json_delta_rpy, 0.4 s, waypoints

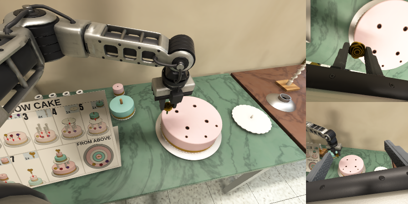R 259 -308 556, 76 63 -16, 65 -73 22, 110. L 444 78 215, 15 9 -98, 52 -85 0, 33. Base. Head 18 46. Camera 116 25 573, 66 21 -72, 31 -95 0

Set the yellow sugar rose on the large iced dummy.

{"right": {"position": {"x": -0.4, "y": 0.0, "z": 0.3}}, "left": {"position": {"x": -30.6, "y": -86.0, "z": -36.8}, "rotation": {"roll": -0.4, "pitch": 0.1, "yaw": -12.8}, "grip": 0.23}, "head": {"pan": -0.1, "tilt": -0.1}}
